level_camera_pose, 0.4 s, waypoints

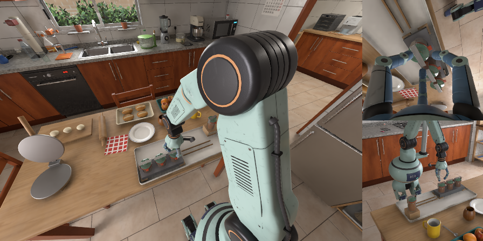R -35 611 349, -1 100 1, -55 0 -84, 46, tips 0 -31 147, 27 16 147, -26 15 147. Base. Camera 763, 0 72 69, 100 0 0
R491653337499600501445500416046t500500500i500500500m500500500 B500500500

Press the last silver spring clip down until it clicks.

R500638338499600501444500417057t500495500i505502500m495502500
